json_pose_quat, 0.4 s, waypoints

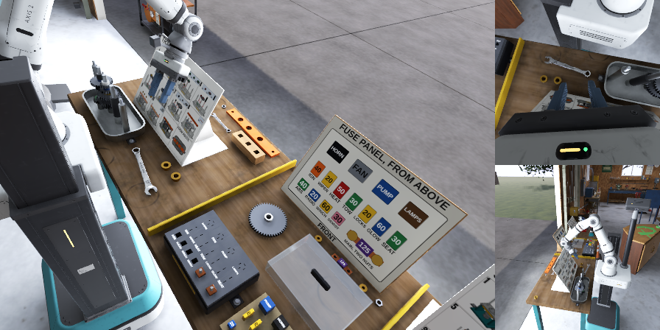R 23 -345 218, -20 54 -82, 92 38 2, 39. Base. Camera -777 -122 774, 56 -43 -71, -49 -86 13
{"arm": {"position": [0.023, -0.345, 0.218], "rotation": [0.245, -0.529, -0.794, -0.174], "gripper": 0.039}, "base": [0.000, 0.000, 0.000]}

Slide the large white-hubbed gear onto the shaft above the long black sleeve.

{"arm": {"position": [-0.123, -0.409, 0.220], "rotation": [0.263, -0.440, -0.847, -0.140]}}
